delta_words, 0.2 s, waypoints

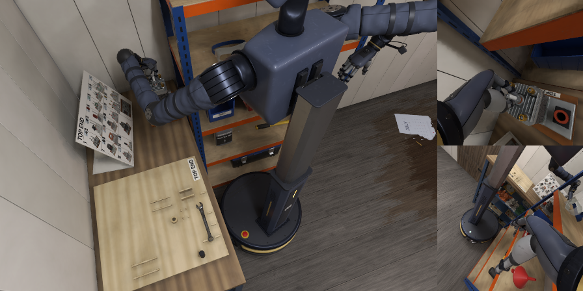R 581 893 949, 0 100 0, -88 0 -47, 96, tips 15 -12 123, 21 106 124, 4 106 125, -13 107 122, -28 104 102. L -352 928 1019, -1 100 1, -41 0 -91, 0, tips 9 -36 125, 24 -53 126, 6 -45 70, -10 -40 63, -21 -41 56. Base. Camera 1135, -3 83 55, 100 4 0

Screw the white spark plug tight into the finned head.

R right 0t500500500i500500500m500500500r500500500 L down 1 away 1 tipaway 0t494500499i503498499m500500499r500500500l500500500 B500500500
